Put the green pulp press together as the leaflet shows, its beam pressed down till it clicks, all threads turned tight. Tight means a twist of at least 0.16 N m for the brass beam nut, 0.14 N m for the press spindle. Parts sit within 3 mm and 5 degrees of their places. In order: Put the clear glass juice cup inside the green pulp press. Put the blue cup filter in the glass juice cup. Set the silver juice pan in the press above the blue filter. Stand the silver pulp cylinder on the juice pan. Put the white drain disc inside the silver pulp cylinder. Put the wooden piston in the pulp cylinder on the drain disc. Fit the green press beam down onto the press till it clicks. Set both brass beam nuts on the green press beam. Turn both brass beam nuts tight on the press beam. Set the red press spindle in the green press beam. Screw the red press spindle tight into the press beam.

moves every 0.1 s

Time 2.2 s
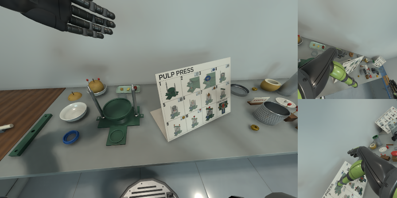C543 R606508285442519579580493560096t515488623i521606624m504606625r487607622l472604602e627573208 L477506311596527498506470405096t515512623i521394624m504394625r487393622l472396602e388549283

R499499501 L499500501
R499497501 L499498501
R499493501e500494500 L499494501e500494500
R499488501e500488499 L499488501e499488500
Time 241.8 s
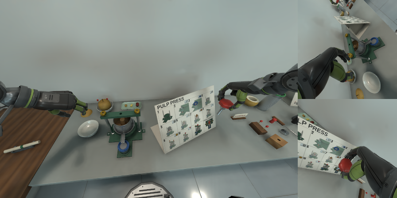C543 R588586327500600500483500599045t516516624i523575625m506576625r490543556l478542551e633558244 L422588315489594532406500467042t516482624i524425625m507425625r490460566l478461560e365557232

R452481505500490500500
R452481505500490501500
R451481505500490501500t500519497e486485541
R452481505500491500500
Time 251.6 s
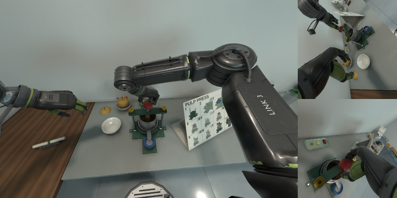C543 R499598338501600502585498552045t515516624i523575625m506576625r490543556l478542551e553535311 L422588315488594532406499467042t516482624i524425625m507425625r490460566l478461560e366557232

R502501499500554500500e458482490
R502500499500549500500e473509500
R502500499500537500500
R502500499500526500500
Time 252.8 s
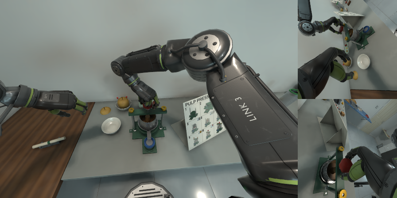C543 R500598337503600502593498462057t515510624i523581625m506582625r490542557l478541551e533527304 L422588314488594532406499467042t516482624i524425625m507425625r490460566l478461560e366557231

Rt500498500i501505500r500497505l501498506
Rr500499506
Rl500500502
Rr500501503l500500502
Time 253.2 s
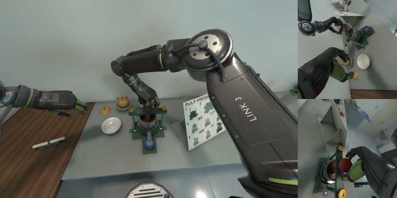C543 R500598337503600502593498463061t515509624i524584625m506584625r490541563l478540557e533527305 L422588314488594532406499467042t516482624i524425625m507425625r490460566l478461560e366557231

Rr500500502
Rr500500502l501499502
R501499499l501500501
R501499499500489500500l501500501e503500501
R502498499499467501500l500500501e516503506
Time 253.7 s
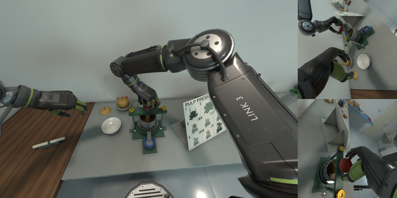C543 R500598337503600502595498469061t515509624i524584625m506584625r490541566l479539559e534527305 L422588314488594532406499467042t516482624i524425625m507425625r490460566l478461560e366557231

R502497499499451501500r500499501e528505509
R501497500500446501500
R501497500501446501500
R501499499501446500500
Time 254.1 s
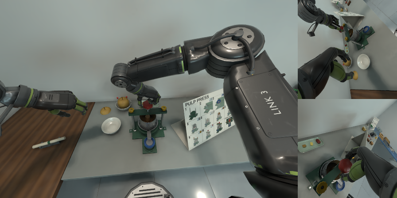C543 R500597338501600501584499554061t515509624i524584625m506584625r490540567l478539560e547526307 L422588314488594532406499467042t516482624i524425625m507425625r490460566l478461560e366557231

R501499499500445500500e539497500
R501499499500445500500
R501499499500446500500
R501499499500446500500e548504494
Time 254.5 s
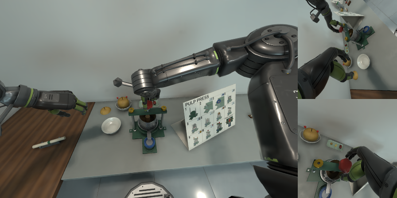C543 R499597338501600500517499599061t515509624i524584625m506584625r490540567l478539560e566525306 L422588315488594532406499467042t516482624i524425625m507425625r490460566l478461560e366557232

R501500499500446500500
R501499498500447500500e548512491
R501499499500451501500
R502499500500457501500
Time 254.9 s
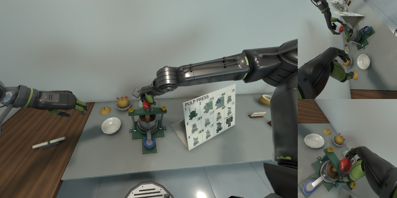C543 R499598337502600501443501582061t515509624i524584625m506584625r490540567l478539560e585530302 L422588315488594532406499467042t516482624i524425625m507425625r490460566l478461560e366557232

R502500500500462501500e520514496
R501500500500464500500
R501499500500465500500e507516502
R501499499500465500500
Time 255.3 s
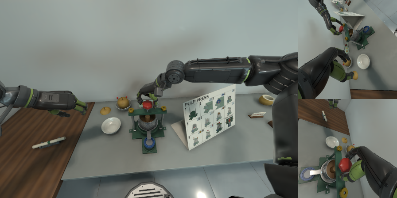C543 R499598337502600500409502541061t515509624i524584625m506584625r490540567l478539560e591536302 L422588314488594532406499467042t516482624i524425625m507425625r490460566l478461560e366557231

R501499499500464500500e498523508
R502500499500461500500
R501499499500458500500
R501500499500453500500e473522516
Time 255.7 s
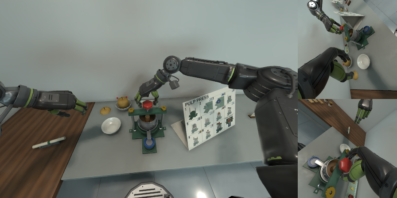C543 R499599337503600500402503481061t515509624i524584625m506584625r490540567l478539560e588547306 L422588314488594532406499467042t516482624i524425625m507425625r490460566l478461560e365557231

R500500499500448500500
R500499499500446500500e452512517
R501499499500445500500
R502499499501444500500e445500509
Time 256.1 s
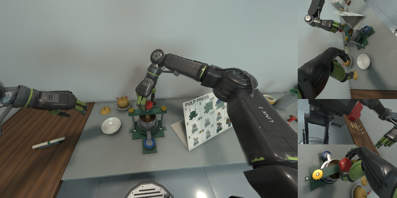C543 R499599337502600500447501415061t515509624i524584625m506584625r490540567l478539560e569553313 L422588314488594532406499467042t516482624i524425625m507425625r490460566l478461560e366557231

R502499499501445500500t500501500i500499500m500499500
R502498499501459499500t500505500i500495500m500495500
R502499499500481499500
Rt500505500i500495500m500495500
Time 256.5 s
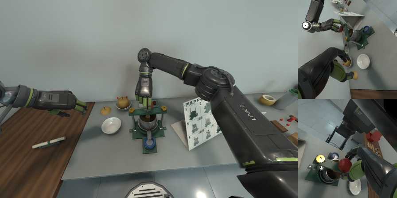C543 R500598337502600499492500400052t515513624i524580625m506580625r490540567l478539560e553553314 L422588314488594532406500467042t516482624i524425625m507425625r490460566l478461560e366557231

Rt500504500i500495500m500495500
Rt500504500i500495500m500495500
Rt500504500i500495500m500499500
Rt500502500i500499500m500498500
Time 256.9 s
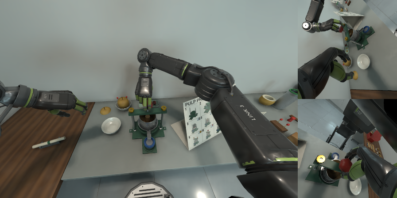C543 R500598337502600500492500400047t515515625i524577626m506578626r490540567l478539560e553553315 L422588314488594532406499467042t516482624i524425625m507425625r490460566l478461560e366557231

Rt500509499i499496500m500495499r500501498l500500498
Rt500516498i499493499m500492498r500500497l501500497
Rt501517497i499491498m500491497r500500497
R501499499501514500500t501518497i499489498m500489497r500500497l501501497e512499500
R500500499501536500500r500500497
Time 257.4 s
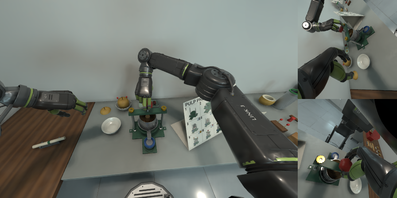C543 R500598337503600500484501401045t516517625i524576625m506577625r490540563l479539556e555553314 L422588314488594532406500467042t516482624i524425625m507425625r490460566l478461560e366557231

R501500499500550500500r500500497l501501498e547499496
R501499499500554501500r500500497l500500498
R501500499500554501500
R501500500500555501500r500501497l500500498e548491485
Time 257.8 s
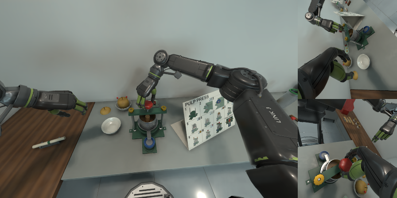C543 R499599337503600500420502441044t516517625i524576625m507577625r490540560l479540554e576552311 L422588314488594532406499467042t516482624i524425625m507425625r490460566l478461560e366557231

R501500500500553500500
R501499499500548501500e531477483
R501500500500544501500r499501498l500501499
R501500500500539501500e511468486
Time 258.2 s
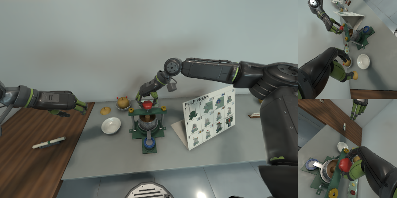C543 R499599337502600500401502510044t516517625i524576625m507576625r490541557l479540552e590543305 L422588315488594532406500467042t516482624i524425625m507425625r490460566l478461560e366557232

R502499499500535500500
R502500499500534500500
R502500499500534500500t499518497r500502499l500501499
R502500499500534500500e490486499
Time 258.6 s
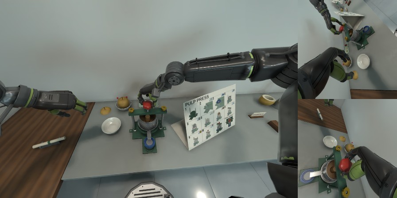C543 R499599337502600500419501559044t516517625i524576625m506576625r490542556l478541551e589528300 L422588315488594532406500467042t516482624i524425625m507425625r490460566l478461560e366557232

R502500499500534500500e492505506
R502500500500540500500e485508511
R502500500500547500500
R502500500500552500500
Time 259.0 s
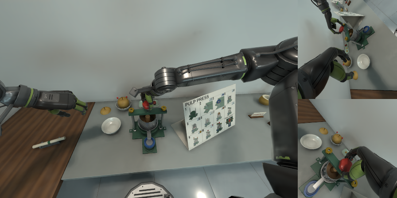C543 R499598337501600500466500594044t515517625i524576625m507577625r490543556l478542551e581529303 L422588315488594532406499467042t516482624i524425625m507425625r490460566l478461560e366557232

R502500499500554500500
R502500499500554500500e448492508
R503500499500554499500t501518496i499491499
R503500499500554499500e450499503
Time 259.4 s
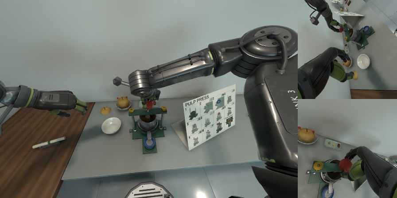C543 R499598338501600501545499589044t515516625i524575625m507576625r490543556l478542551e561526307 L422588315488594532406499467042t516482624i524425625m507425625r490460566l478461560e366557232

R502500499500554500500e454502501
R502499499500553500500
R502499499500553500500
R502499499500553500500e476527507
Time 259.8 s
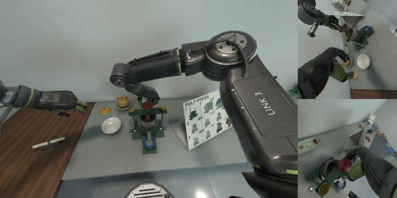C543 R500598338501600501596498528044t515516624i524575626m506576625r490543556l478542551e544529308 L422588314488594532406499467042t516482624i524425625m507425625r490460566l478461560e366557232

R502499499500552500500t501517497i499493498m500492498e480522505
R502498499500537500500t501508499i499497499m500496499e484506499
R501498499501516500500t500499500i500501500m500501500
Rt500497500i500503500m500503500
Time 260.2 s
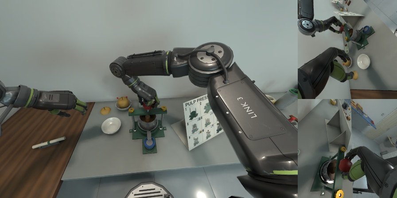C543 R500598337502600501597498475046t515515624i524576625m507577625r490543556l478542551e539534308 L422588314488594532406499467042t516482624i524425625m507425625r490460566l478461560e366557231

Rt500496500i500504500m500504500
Rt500493500i500509500m500507500r500499502l500499501
Rt500495500i500507500r500498506l501498505
Rt500498500i500504500m500503500r500499504l500498504
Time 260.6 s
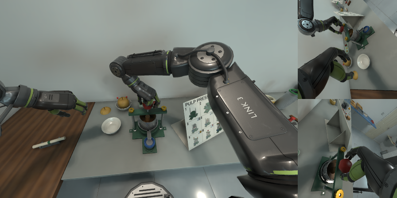C543 R500598338502600502597499475058t515510624i524583625m507583625r490543557l478541551e538534309 L422588314488594532406499467042t516482624i524425625m507425625r490460566l478461560e366557231

Rr500497504l501498504
Rr500498504l501499504
hold
Rl500500503
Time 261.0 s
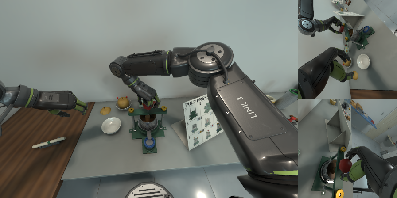C543 R500598338502600502597499475060t515509624i524585625m507584625r490540564l479539558e538534309 L422588314488594532406499467042t516482624i524425625m507425625r490460566l478461560e366557231

Rr500500502
R502499499500499500500
R502500498500484500500e506505503
R501500498500462500500r500501501
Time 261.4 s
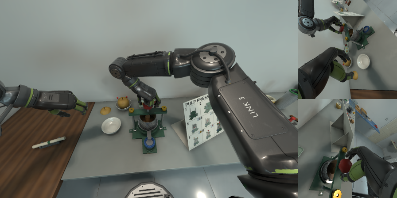C543 R500598337502600501600498492060t515509624i524585625m507584625r490540565l478539559e540534309 L422588314488594532406499467042t516482624i524425625m507425625r490460566l478461560e366557231

R501500498500450500500e515478494
R501498498500447500500
R502498498500447500500e527481495
R502500499500447500500
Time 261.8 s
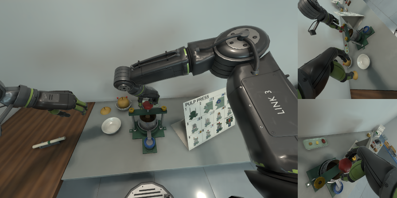C543 R500598338501600502574498567060t515509624i524585625m507584625r490540566l478539559e550526307 L422588314488594532406500467042t516482624i524425625m507425625r490460566l478461560e366557232

R501500500500447500500e538492496
R501499499499447500500
R501499498500447500500e547503495
R501499498500447501500
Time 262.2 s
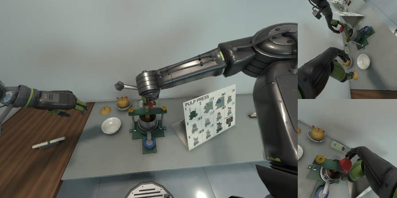C543 R499598337501600501513499599060t515509624i524585625m507584625r490540566l478539559e569524305 L422588315488594532406499467042t516482624i524425625m507425625r490460566l478461560e366557231

R501499499500448500500e547511492
R502499499500449500500e540510490
R501499499500454501500e531508491
R501499500500461501500
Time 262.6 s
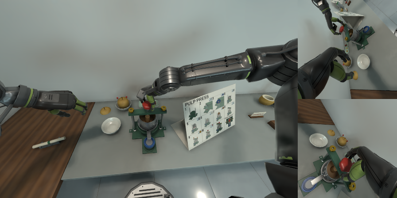C543 R499599337502600501435501576060t515509624i524585625m507584625r490540566l478539559e586529301 L422588315488594532406499467042t516482624i524425625m507425625r490460566l478461560e366557231

R501499501499465501500e513508497
R501499501499466501500
R501498500500466500500
R502499499501466500500
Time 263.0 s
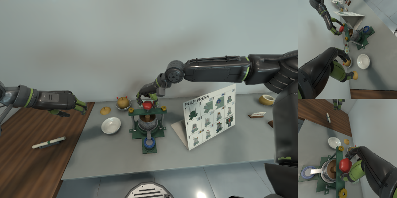C543 R499599337502600500406502534060t515509624i524585625m507584625r490540566l478539559e590535302 L422588315488594532406500467042t516482624i524425625m507425625r490460566l478461560e366557231

R502499499501465500500
R502500499500461500500e489528513
R501500499500456500500
R500499499500451500500e468520517
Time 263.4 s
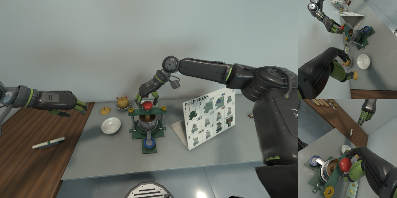C543 R499600337503600500404502473060t515509624i524585625m507584625r490540566l478539559e586548307 L422588314488594532406499467042t516482624i524425625m507425625r490460566l478461560e365557231

R500499499500448500500
R500499499500447501500e451509516
R501500499500446500500
R502499499501446500500
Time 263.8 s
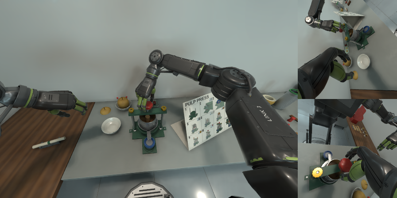C543 R499599337502600499444501417060t515509624i524585625m507584625r490540566l478539559e567553313 L422588314488594532406499467042t516482624i524425625m507425625r490460566l478461560e366557231

R502499499501449500500t500505500i500495500m500495500e448497504
R502499499501467499500
R502498499501487499500t500505500i500495500m500495500
Rt500504500i500495500m500495500
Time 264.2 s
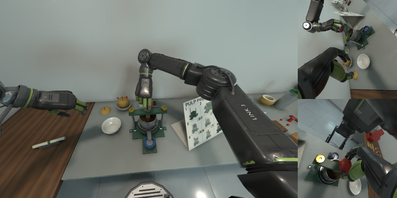C543 R500599337502600499491500400050t515514624i524579625m507579625r490540566l478539559e554552314 L422588314488594532406500467042t516482624i524425625m507425625r490460566l478461560e366557231

R502499500501500499500t500504500i500495500m500495500
Rt500499500i500495500m500495500
R501500499t501500500i499500500m500499500
Rt501507499i499497500m500497499r500500499
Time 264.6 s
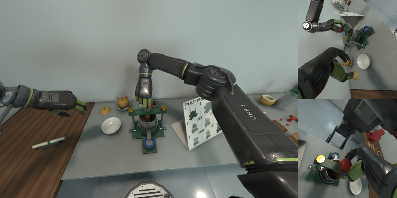C543 R500599337503600500491500400048t515514624i524576625m507577626r490540566l478539559e553552314 L422588314488594532406499467042t516482624i524425625m507425625r490460566l478461560e366557231

Rt501514498i499494499m499494498r500500497l501500498
Rt501518497i499491498m499491497
R501499499500503500500r500500497l501501497
R501499499501521500500t502517498i499490499m500490498r500500497
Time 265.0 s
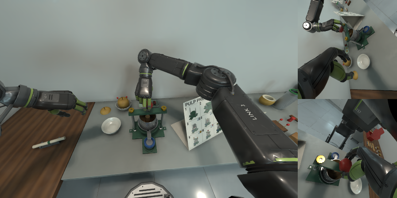C543 R500599337503600500485501401044t515516624i524576625m506576625r490540563l479539557e553552314 L422588314488594532406499467042t516482624i524425625m507425625r490460566l478461560e366557231

R501500499501541500500r500500497l501500498
R502500499500551501500t500517497r500500497l500500498e550500495
R502500499500554501500r500500497l500500498
R501500499500554500500e549493487
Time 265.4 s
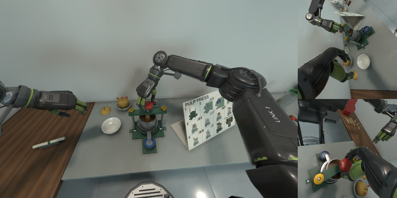C543 R499600337503600500421502438044t514517624i524575626m506576625r490540559l479540554e573552312 L422588314488594532406499467042t516482624i524425625m507425625r490460566l478461560e366557231

R501500500500554500500t502517497r500501497l500501498
R501500500500551501500e537483483
R502500499501547501500e527473483
R502500499501542500500i499491498r499501499l500501499e514466485
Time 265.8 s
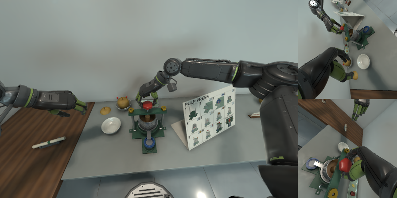C543 R499599337502600500400502508044t515517624i524575626m506576625r490541557l479541552e589544305 L422588315488594532406500467042t516482624i524425625m507425625r490460566l478461560e366557231

R502500499500538500500
R502500499500535501500
R502500499500533500500t501517497r500502499l500501499
R502500498500533500500
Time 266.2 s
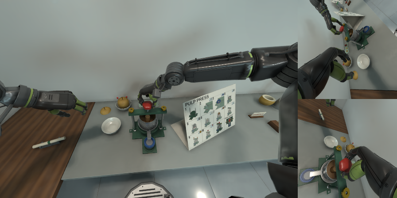C543 R499599337502600500417501556044t515517624i524575625m506576625r490543556l478542551e589529300 L422588315488594532406499467042t516482624i524425625m507425625r490460566l478461560e366557231

R502500498500533500500e488485499
R502500499500534500500e491505507
R502501499500541500500e482507511
R502500499499548499500
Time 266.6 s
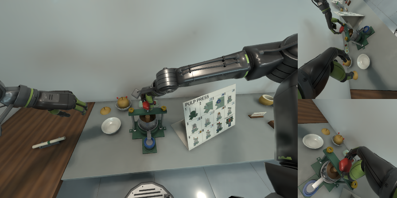C543 R499599337501600501461500592044t515517624i524576625m506576625r490543556l478542551e583526301 L422588314488594532406499467042t516482624i524425625m507425625r490460566l478461560e366557231

R502500499499552499500
R502500499500554499500e450490509
R502500498500554500500
R502500498500554500500e450498505
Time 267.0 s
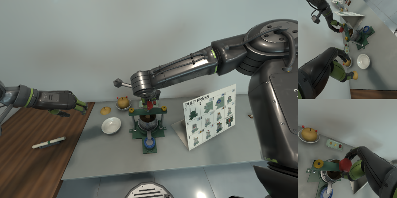C543 R500599338500600501540499592044t515517624i524575625m506576625r490543556l478542551e564523305 L422588315488594532406499467042t516482624i524425625m507425625r490460566l478461560e366557231

R502500499500554500500
R502500499500553499500
R502500499500553499500
R502499499500553500500
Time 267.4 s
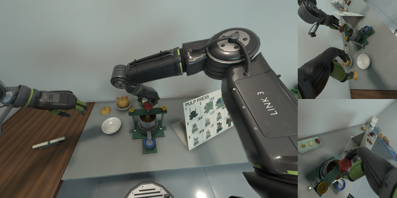C543 R500599338502600501594498534044t515516624i524575625m506575625r490543556l478542551e546527307 L422588314488594532406499467042t516482624i524425625m507425625r490460566l478461560e366557232

R501499499500552501500e481532510
R502499499500549500500t500515498i499492499m500493498e483524506
R502499499500533500500t500506499i499497499m500497499e485505499
R501499498501513500500t501500500i500501500m500501500
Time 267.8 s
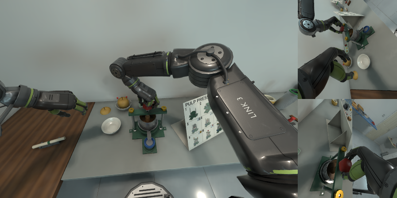C543 R500599337502600501597498477045t514516624i524575625m506576625r490543556l478542551e539534309 L422588314488594532406499467042t516482624i524425625m507425625r490460566l478461560e366557231

Rt501498500i500503500m500503500
Rt501496500i500505500m500504500
Rt500493500i500508500m500508500r500498504l501498502
Rt500495500m500506500r500499503l500499502
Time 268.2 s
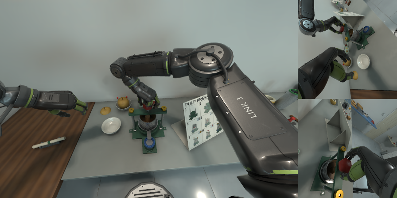C543 R500599337502600501597499475058t515510624i524582625m506582625r490542558l478541552e539534309 L422588314488594532406499467042t516482624i524425625m507425625r490460566l478461560e366557231

R501499500r500498507l500499504
Rt501500500r500500504l500499503
Rt500501500r500500504l501498505
Rr500500502l501499504
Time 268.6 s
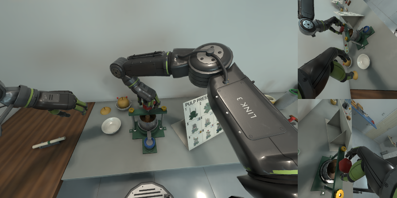C543 R500599337502600501597499476060t515509624i524584625m506584625r490542563l478539557e539534309 L422588314488594532406499467042t516482624i524425625m507425625r490460566l478461560e366557231

Rr500500502l501499503
Rl500500502
R502499499500498500500i499500500r500499501l500500501
R502499499500482500500r500499501e507504503
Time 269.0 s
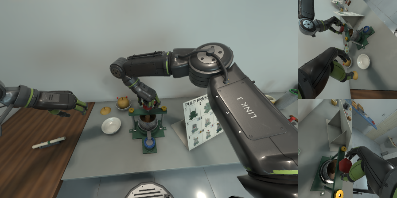C543 R500599337502600501597499477060t515509624i524584625m506584625r490541565l478539559e539534309 L422588314488594532406499467042t516482624i524425625m507425625r490460566l478461560e366557231

R501499499500461500500e510491499
R501500499500450500500e515478494
R502499498500447500500r500500501
R502498498500447500500e529484496
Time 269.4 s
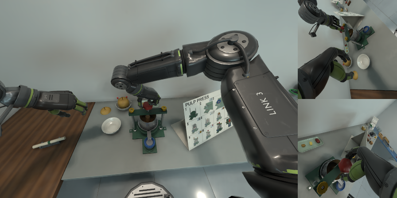C543 R500599338502600501585498552060t515509624i523585625m506584625r490540566l478539559e547528308 L422588314488594532406500467042t516482624i524425625m507425625r490460566l478461560e366557232

R501499499500447500500
R501500499500447500500e539492496
R501499499500447501500
R501499499500448501500e548502494
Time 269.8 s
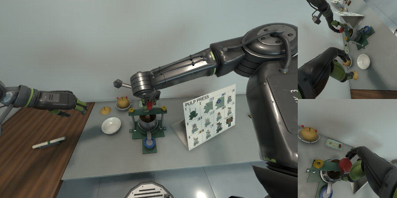C543 R499599338501600501521499598060t515509624i523585625m506584625r490540566l478539559e564525306 L422588315488594532406500467042t516482624i524425625m507425625r490460566l478461560e366557232

R501499498500448500500
R501499498500448500500e546512492
R501499499500449501500e541510490
R502499500500455501500
